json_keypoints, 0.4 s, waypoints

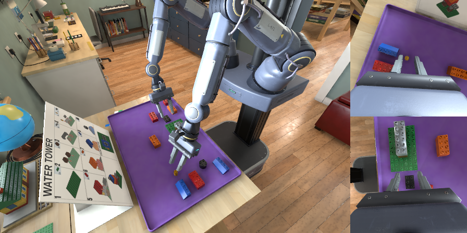R 492 -52 63, 0 47 -88, 100 0 0, 47. L 596 225 65, 50 13 -86, 24 -97 0, 31. Base. Camera 726 533 625, -31 -66 -69, -87 48 -7
{"right": {"points": [492.8, -108.5, 168.5, 458.7, -52.0, 62.8, 526.1, -52.0, 62.5]}, "left": {"points": [536.3, 210.1, 167.8, 602.5, 200.2, 65.0, 590.2, 250.1, 65.1]}, "base": [0.0, 0.0, 0.000]}

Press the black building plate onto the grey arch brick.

{"right": {"points": [492.8, -108.2, 168.4, 458.8, -51.6, 62.7, 526.1, -51.7, 62.4]}, "left": {"points": [543.4, 218.1, 165.6, 609.7, 209.1, 62.8, 596.8, 258.8, 62.9]}}
